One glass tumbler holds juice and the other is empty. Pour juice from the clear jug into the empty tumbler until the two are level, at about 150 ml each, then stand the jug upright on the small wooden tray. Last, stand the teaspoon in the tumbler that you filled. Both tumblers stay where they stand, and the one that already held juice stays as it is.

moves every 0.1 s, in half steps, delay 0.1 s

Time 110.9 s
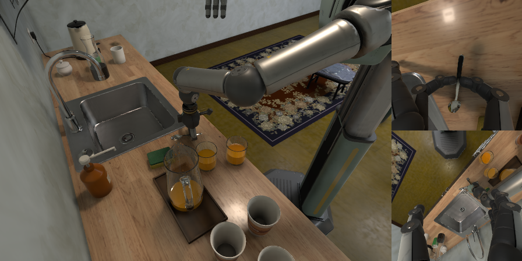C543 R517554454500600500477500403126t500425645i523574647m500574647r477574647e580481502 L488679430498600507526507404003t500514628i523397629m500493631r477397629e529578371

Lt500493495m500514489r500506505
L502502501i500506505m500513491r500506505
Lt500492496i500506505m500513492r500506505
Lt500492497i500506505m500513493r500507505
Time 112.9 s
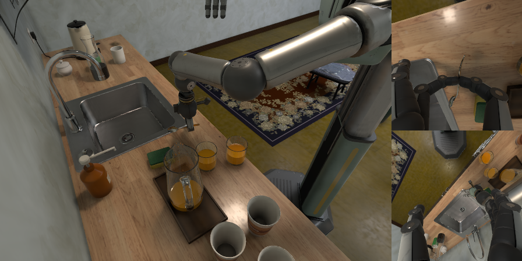C543 R517554454500600500477500403126t500425645i523574647m500574647r477574647e580481502 L485661429498600507526507404000t500512629i523411639m500497630r477405635e527567367

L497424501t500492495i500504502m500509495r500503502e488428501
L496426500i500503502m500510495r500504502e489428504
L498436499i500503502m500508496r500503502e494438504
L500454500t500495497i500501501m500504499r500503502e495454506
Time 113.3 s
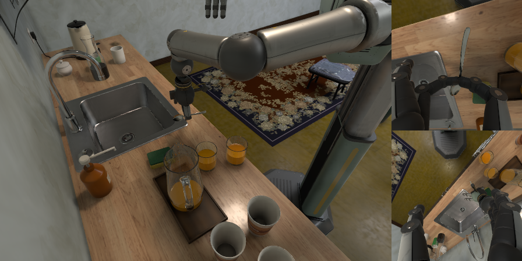C543 R517554454500600500477500403126t500425645i523574647m500574647r477574647e580481502 L484648429498600507526507404000t500511628i523414641m500498630r477409638e525555367

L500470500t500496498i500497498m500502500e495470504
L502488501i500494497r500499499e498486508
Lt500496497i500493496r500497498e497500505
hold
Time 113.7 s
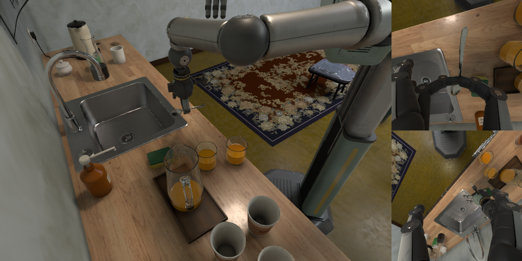C543 R517554454500600500477500403126t500425645i523574647m500574647r477574647e580481502 L483641429498600507526507404000t500511629i523411640m500498631r477411639e525547367

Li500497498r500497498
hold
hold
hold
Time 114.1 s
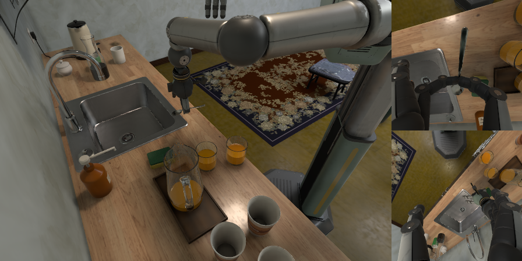C543 R517554454500600500477500403126t500425645i523574647m500574647r477574647e580481502 L483641429498600507526507404000t500511629i523408637m500497631r477408637e525548367

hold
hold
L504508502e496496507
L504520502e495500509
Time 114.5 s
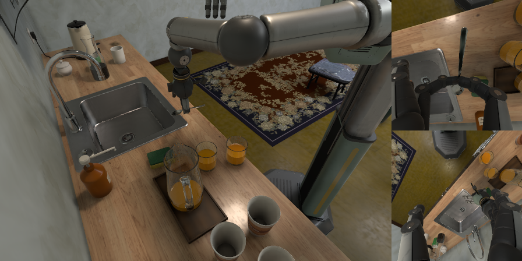C543 R517554454500600500477500403126t500425645i523574647m500574647r477574647e580481502 L483641429498600507526507404000t500511629i523408637m500497631r477407637e525548367

L502540501e495508513
L502558501e496522516
L502574501
L504582502
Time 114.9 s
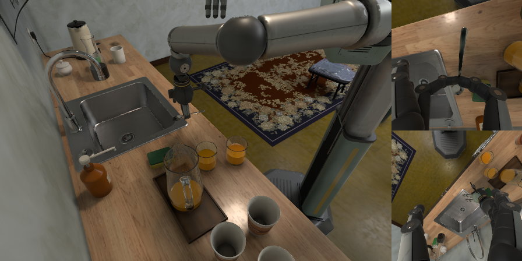C543 R517554454500600500477500403126t500425645i523574647m500574647r477574647e580481502 L483650429498600507526507404000t500511629i523408637m500497631r477407637e524550369

L504586502
L504580502
L502566501
L502550501
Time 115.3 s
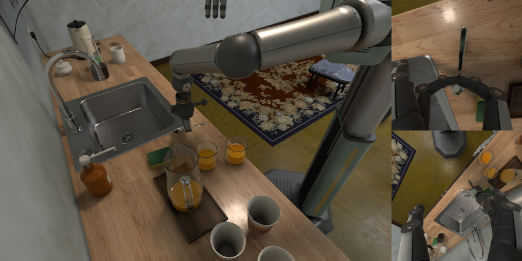C543 R517554454500600500477500403126t500425645i523574647m500574647r477574647e580481502 L483668429499600507526507404000t500511629i523408637m500497631r477407637e524560373

L504536502
L504524500
L502512501
L503510499t500497498i500499499m500503499
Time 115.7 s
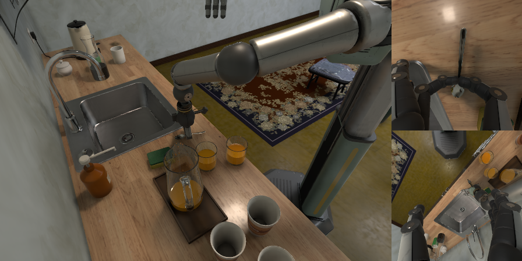C543 R517554454500600500477500403126t500425645i523574647m500574647r477574647e580481502 L484677429498600507526507404000t500511628i523408637m500496631r477407637e525565375

Lt500499500i500499500m500501500
Lt500500501i500501500
Lt500501501i500501501m500500501
L502508501m500499501
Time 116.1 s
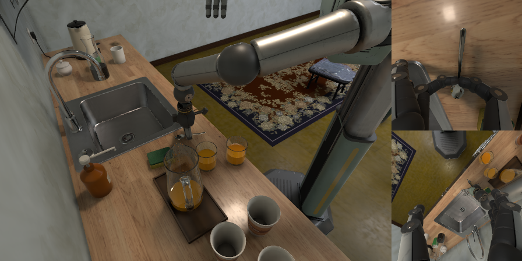C543 R517554454500600500477500403126t500425645i523574647m500574647r477574647e580481502 L483677429498600507526507404000t500511628i523408637m500496630r477407637e525566375

Lt500502501
Lt500504501m500497501
Lt500508501i500497497m500491501r500497498
Lt500513501i500493495m500484501r500494495
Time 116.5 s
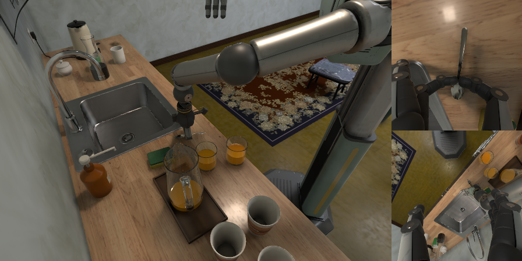C543 R517554454500600500477500403126t500425645i523574647m500574647r477574647e580481502 L483677429498600507526507404000t500513628i523408638m500495630r477407637e524566375

Lt500515502i500492493m500483500r500493494
Lt500507501i500493494m500491500r500493495
Lt500501500m500498500r500495496
Li500497498
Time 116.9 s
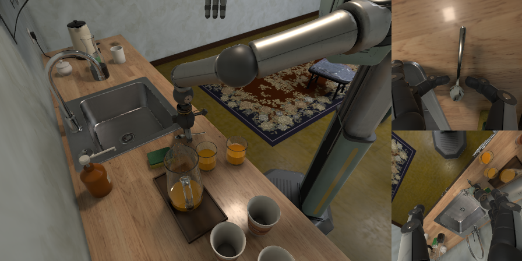C543 R517554454500600500477500403126t500425645i523574647m500574647r477574647e580481502 L483678429498600507526507404029t500525630i523400631m500478631r477400631e525566375

Lt500497499
hold
Lt500498500
hold
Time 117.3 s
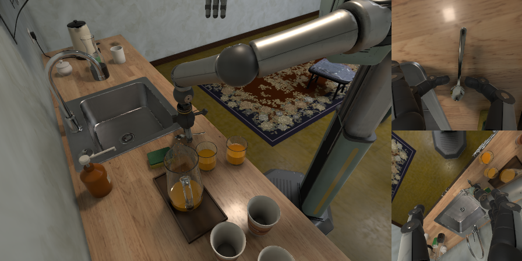C543 R517554454500600500477500403126t500425645i523574647m500574647r477574647e580481502 L483678429498600507526507404025t500523628i523397629m500480631r477398629e525566375

hold
hold
hold
L504496500
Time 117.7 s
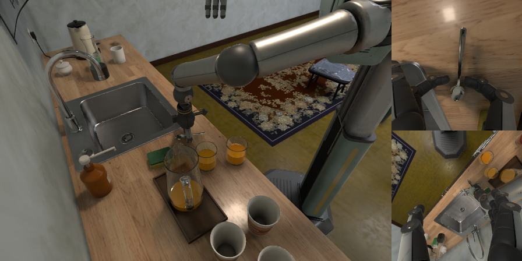C543 R517554454500600500477500403126t500425645i523574647m500574647r477574647e580481502 L483678429498600507526507404024t500522629i523398630m500480630r477398629e525566375

hold
hold
hold
L508496502
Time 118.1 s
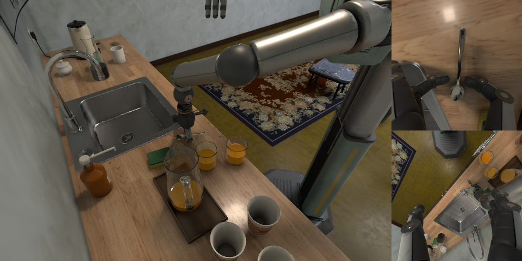C543 R517554454500600500477500403126t500425645i523574647m500574647r477574647e580481502 L484678429498600507526507404024t500522629i523398630m500480630r477398629e525566375

L513494502500498500500
L521492504
L531492505499496502500
L538496506
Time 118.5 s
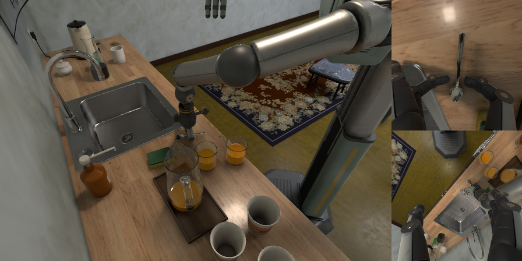C543 R517554454500600500477500403126t500425645i523574647m500574647r477574647e580481502 L486677429498600507527507404024t500522629i523398630m500480630r477398629e525566373

L538502506500498500500
L527508505
L518510505
L510508503
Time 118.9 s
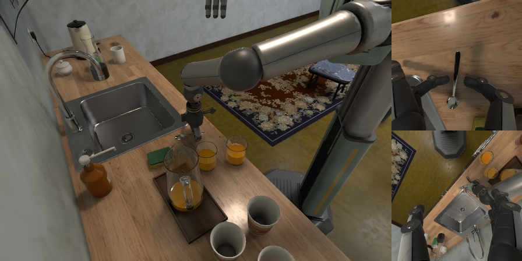C543 R517554454500600500477500403126t500425645i523574647m500574647r477574647e580481502 L492678430497600507529507405024t500522629i523398630m500480630r477398629e526567370

L504506502
hold
hold
Lt500500501
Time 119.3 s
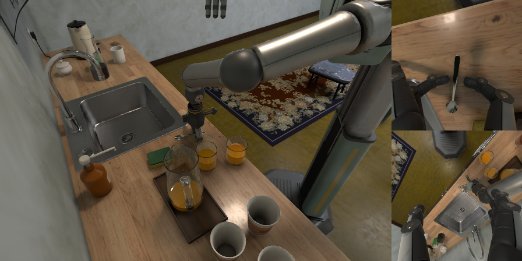C543 R517554454500600500477500403126t500425645i523574647m500574647r477574647e580481502 L493679430498600507529507405024t500521628i523398630m500480630r477398629e526567371

L504502502
Lm500502500
Lt500497501m500505500
Lt500496501
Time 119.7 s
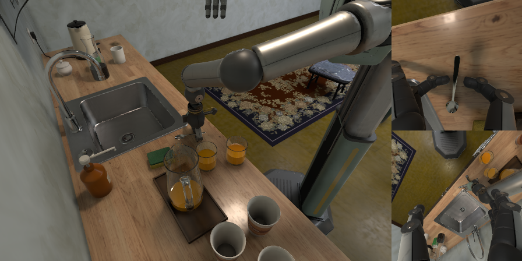C543 R517554454500600500477500403126t500425645i523574647m500574647r477574647e580481502 L493679430498600506529507405023t500521628i523398630m500480630r477398629e526567371

Lm500505500
Lt500497501m500505500
Lt500497501m500505500
Lm500505500
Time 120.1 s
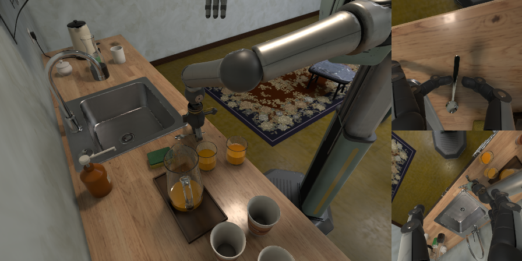C543 R517554454500600500477500403126t500425645i523574647m500574647r477574647e580481502 L493679430498600506529507405014t500518628i523398630m500486631r477398629e526567371

Lt500497501m500505500
Lt500497501m500505500
Lt500496501m500505500
Lm500504500
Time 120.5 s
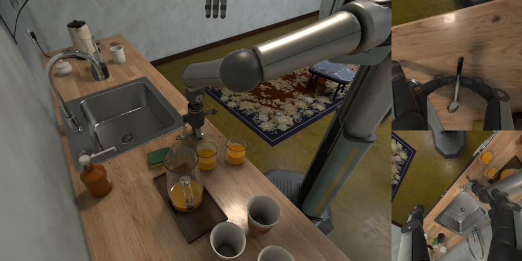C543 R517554454500600500477500403126t500425645i523574647m500574647r477574647e580481502 L493679430498600506529507405005t500514628i523398630m500492631r477398629e526567371

Lt500500499m500503498
Lt500497497i500502502m500509494r500504503
Lt500493495i500506505m500513490r500506505
Li500508506m500513491r500506505
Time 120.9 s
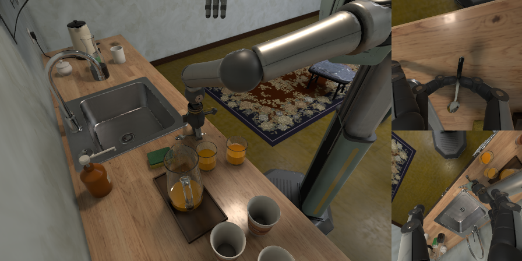C543 R517554454500600500477500403126t500425645i523574647m500574647r477574647e580481502 L493679430498600507529507405002t500514628i523399630m500494630r477400631e526568371

Lt500491496i500507506m500513492r500506505
Li500506505r500506505
Lt500493497i500507504m500511494r500507505
Lt500495498i500504503m500507497
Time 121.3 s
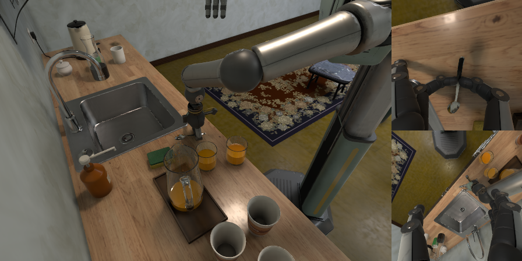C543 R517554454500600500477500403126t500425645i523574647m500574647r477574647e580481502 L493679430497600507529507405001t500513628i523406637m500495629r477405635e526567371

Lt500498499i500500499m500504499r500503502
L504500497i500496497m500503499
L504498497i500495496
L504494497i500494496r500501500
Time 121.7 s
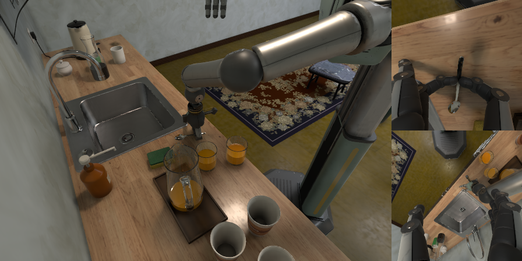C543 R517554454500600500477500403126t500425645i523574647m500574647r477574647e580481502 L493679431497600507529508405001t500513628i523409639m500494630r477407637e526567370

L503488499r500500499
L502480501t500497499i500495496m500504498r500500499
L503472504
L504464502
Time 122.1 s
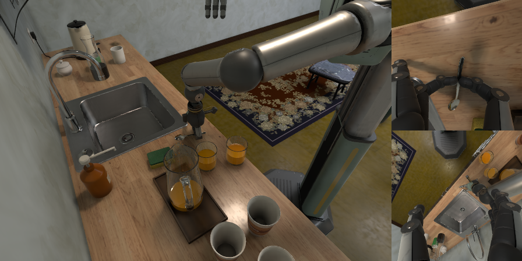C543 R517554454500600500477500403126t500425645i523574647m500574647r477574647e580481502 L493676430498600507529507405001t500513628i523404635m500495630r477408636e526566369

L502456501i500501500r500499500
L502446501
L504436502t500497499i500503502
L504426502e497458492
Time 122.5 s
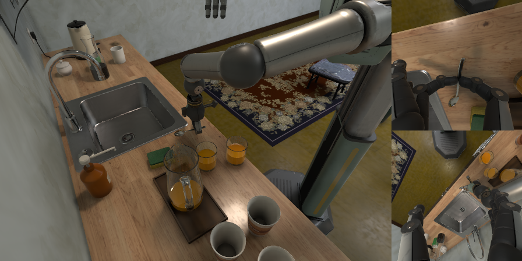C543 R517554454500600500477500403126t500425645i523574647m500574647r477574647e580481502 L493668430497600507529507405000t500513628i523405635m500495630r477406636e526562367

L504420502e496454494
L504426502
L504434502
L502448501
